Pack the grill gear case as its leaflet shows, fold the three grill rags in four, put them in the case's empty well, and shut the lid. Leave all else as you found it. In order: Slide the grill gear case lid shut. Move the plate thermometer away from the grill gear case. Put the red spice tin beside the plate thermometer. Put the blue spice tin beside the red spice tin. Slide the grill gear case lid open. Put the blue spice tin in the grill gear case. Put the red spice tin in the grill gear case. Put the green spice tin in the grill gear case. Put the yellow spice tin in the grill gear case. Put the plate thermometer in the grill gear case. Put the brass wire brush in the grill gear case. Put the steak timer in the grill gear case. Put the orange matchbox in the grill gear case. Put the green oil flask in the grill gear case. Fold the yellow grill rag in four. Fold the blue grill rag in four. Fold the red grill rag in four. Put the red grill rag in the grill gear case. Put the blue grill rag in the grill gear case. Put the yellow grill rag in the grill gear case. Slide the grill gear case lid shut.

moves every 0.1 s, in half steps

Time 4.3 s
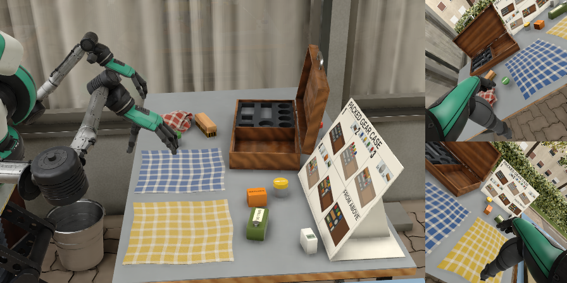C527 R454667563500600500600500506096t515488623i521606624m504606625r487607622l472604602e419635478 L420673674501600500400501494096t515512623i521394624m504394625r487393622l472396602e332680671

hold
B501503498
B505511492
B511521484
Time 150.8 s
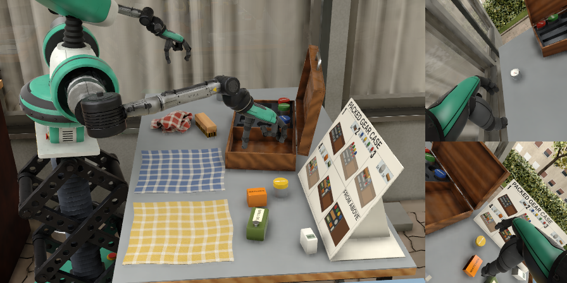C527 R530676584504600501597496525090t515495624i524599626m506601625r490540566l479539560e432629535 L458677783505600501406505467062t515492624i524415625m506415626r490459566l478461559e350607770

R536540507500534494500t500505500i500496500m500495500
R537542505501534492500t500505500i500496500m500495500
R535540509501530492500t500504500i500496500m500495500
R531544509500526494500t500505500i500496500m500495500
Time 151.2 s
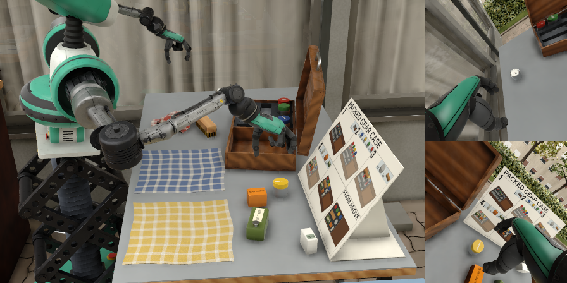C527 R538684586508600500600492502079t515501624i524594626m506595625r490540566l479539560e439652539 L458676782505600501406505467062t515492624i524415625m506415626r490459566l478461559e350607770

R526552510500520496500t500505500i500496500m500495500
R521558506499512497500t500505500i500496500m500495500
R516558504501506498500t500504500i500496500m500495500
R511550500t500503500i500496500m500495500
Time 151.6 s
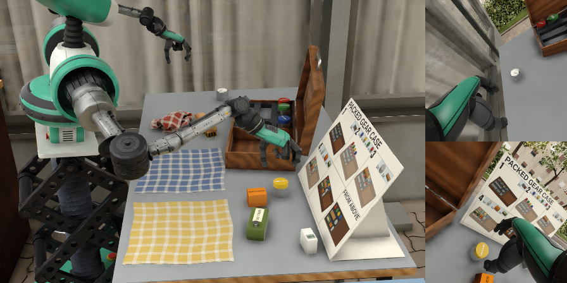C527 R542695587510599499599490492068t515506624i524589626m506589625r490540566l479539560e442661543 L458677783505600501406505467062t515492624i524415625m506415626r490459566l478461559e350607770

R506536500t500503500i500499500m500499500
R504522501t500513500i500495500m500494500r500500498l500501498
Rt500502500i500499500m500499500r499500500l500500499
R500502500t500510500i500494500m500494500r500500499l500500498
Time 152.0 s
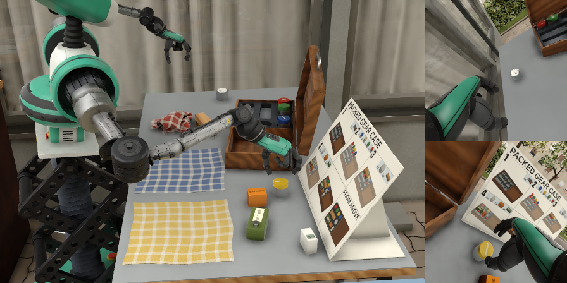C527 R543701587510599500599490492055t515514625i524585626m506584625r490540565l479539559e442664544 L458677783505600501406505467062t515492624i524415625m506415626r490459566l478461559e350607770

Rt500494500i500501500m500501500r500500501l500500501
Rl500500501
R500504500t500494500i500502500
R499516502
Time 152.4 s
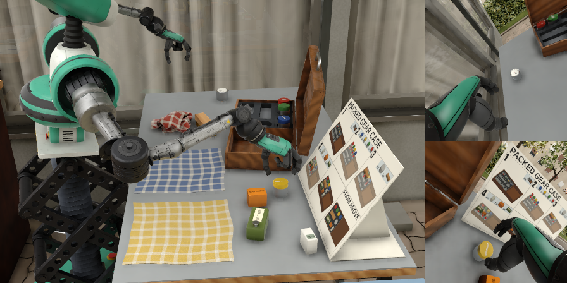C527 R544701587511599500599489492060t515510625i524585626m506585625r490540566l479539559e442664544 L458676783505600501406505467062t515492624i524415625m506415626r490459566l478461559e350607770

R499532502i500499500m500499500
R499542502498500499500
R497542501t500502500
R497532501t500507500i500498500m500497500r500500499l500500499
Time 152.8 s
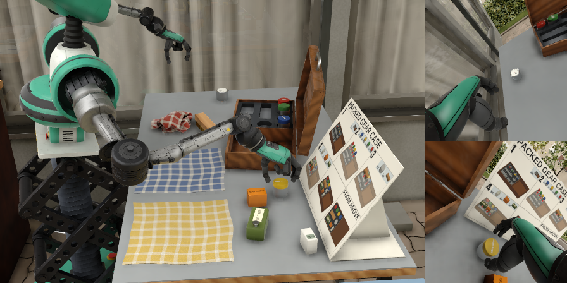C527 R543709587511599499599489492060t515510625i524584626m506584625r490540566l479539559e441666545 L458677783505600501406505467062t515492624i524415625m506415626r490459566l478461559e350607770

R499520502t500502500i500499500m500499500r499500500l501500500
Rt500499500
Rr500500501l500500501
hold
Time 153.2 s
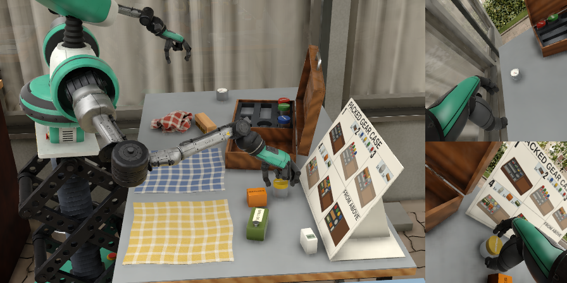C527 R543711588511599499599489492057t515511625i524583626m506583625r490540566l478539560e441667545 L458677783505600501406505467062t515492624i524415625m506415626r490459566l478461559e350607770

hold
Rt500505500i500495500m500495500
hold
Rm500495500
Rt500504500i500495500m500495500
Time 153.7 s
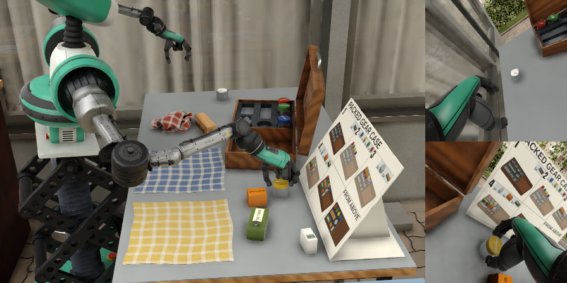C527 R543711588511599499599489492049t515515625i524579626m506578625r490540566l478539560e441667545 L458677783505600501406505467062t515492624i524415625m506415626r490459566l478461559e350607770

Rt500504500i500495500m500495500
Rt500504500i500494500m500495500
Rt500504500i500494500m500495500
Rt500501500i500494500m501500500
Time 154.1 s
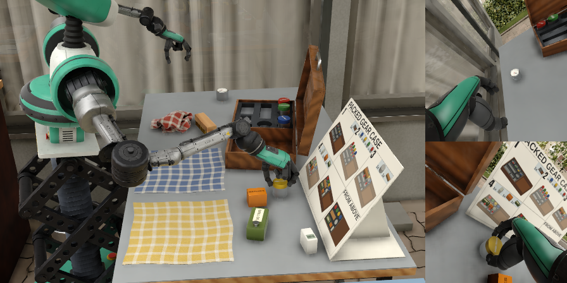C527 R543711588511599499599489492040t515518625i524573626m506573626r490540566l478539560e441667545 L458677783505600501406505467062t515492624i524415625m506415626r490459566l478461559e350607770

Ri500499500m500499500
Rt500508499i500497499m500497499r500500499l501500499
Rt501516497i499494498m500493498r500500497l501500497
Rt501520496i499491498m500491497
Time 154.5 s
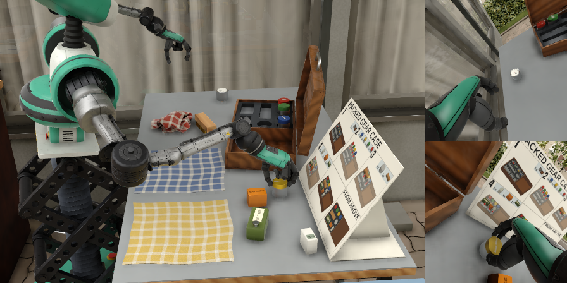C527 R543711588511599499599489492038t515519625i524571625m506573625r490540565l479539559e441667545 L458677783505600501406505467062t515492624i524415625m506415626r490459566l478461559e350607770

Rt501518496r500500497
Rt502518496i499490498m500490497r500500497l501500497
hold
Rr500500497
Rr500500497l500500498
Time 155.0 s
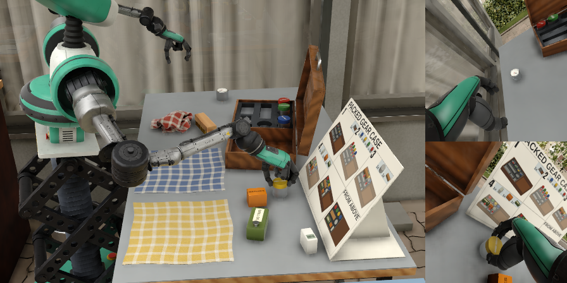C527 R543711588511599499599489492037t515520624i524571625m506572625r490540560l479539555e441667545 L458677783505600501406505467062t515492624i524415625m506415626r490459566l478461559e350607770

R500490500
R500476500r500501497l500500498
R501456498
R499442497
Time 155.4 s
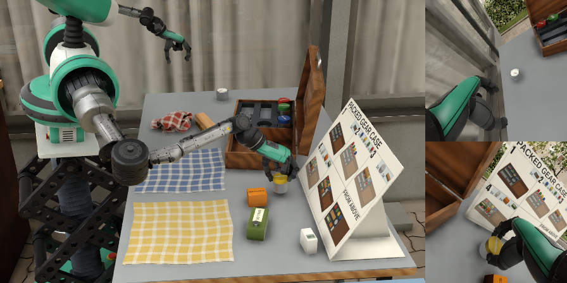C527 R543706588511599499599489492037t515520624i524571625m506572625r491541557l479539553e441666545 L458677783505600501406505467062t515492624i524415625m506415626r490459566l478461559e350607770

R495432502m500491498r499501499l500501499
R489428513
R480430527
R473436539r500501499l500501499e512484502
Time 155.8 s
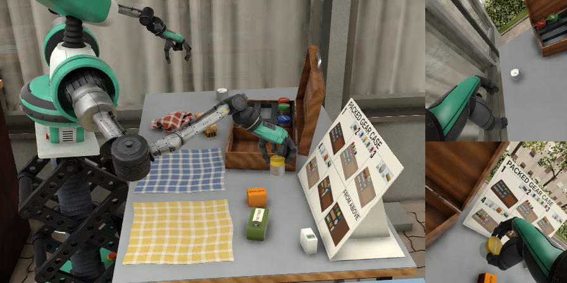C527 R540692591511599499599489492037t515520624i524571625m507572626r490541557l478540552e442662544 L458676783505600501406505467062t515492624i524415625m506415626r490459566l478461559e350607770

R474448554499498502500
R481462570499496502500
R491478582502494501500
R501490590500494500500
